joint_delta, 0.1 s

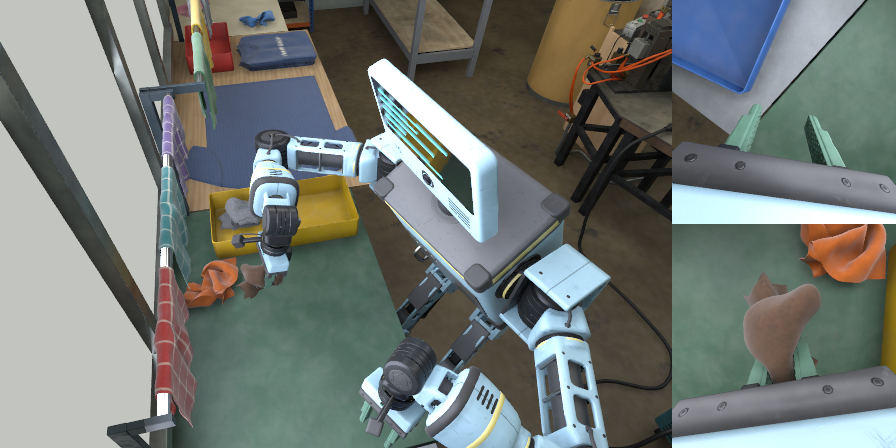R joints 117 50 -78 121 -102 97 -98, 488 -222 139, 25 -6 -97, -22 -97 0, 20. L joints 121 51 -76 122 -97 99 -102, 479 229 174, 25 4 -97, 17 -99 0, 54. Torso joints 366. Base. Camera 714 411 1086, -38 -55 -75, -83 55 2

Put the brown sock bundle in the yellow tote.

R492572511535507498482491 B500500500
